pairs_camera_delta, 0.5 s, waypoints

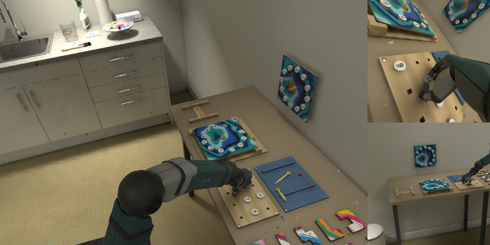R 222 261 1067, 9 79 61, 70 -48 53, 12, tips 17 26 106, 18 63 108, 6 43 74. Base. Camera 872, -9 -79 -61

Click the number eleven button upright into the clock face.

position x=+0 y=+0 z=+0 rotation rx=-0.1 ry=+0.1 rz=+0.0 grip=-3 thumb thumb_x=+0 thumb_y=+2 thumb_z=+0 index index_x=+0 index_y=-2 index_z=-1 middle middle_x=+0 middle_y=+0 middle_z=-5 | base forward=+0 left=+0 turn_left=+0.0
